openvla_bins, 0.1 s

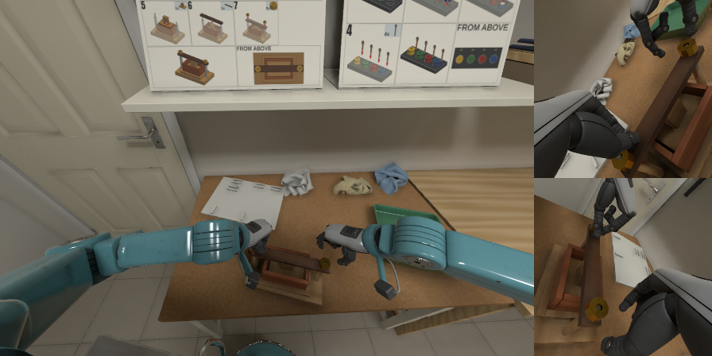R 174 204 484, 0 72 69, -68 -50 53, 27, tips 15 18 124, 15 76 126, 6 44 74. L -19 197 500, 1 73 69, -56 57 -60, 0, tips 27 -49 122, 18 -46 123, 6 -45 63. Base. Head 11 43. Camera 626, 0 -73 -68

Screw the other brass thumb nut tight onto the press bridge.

128 128 128 128 120 120 73 128 128 128 128 128 128 128 128 128 128 128 128 128 128 128 0 128 128 128 128 128 128 128 128 128 128 128 128 128 128
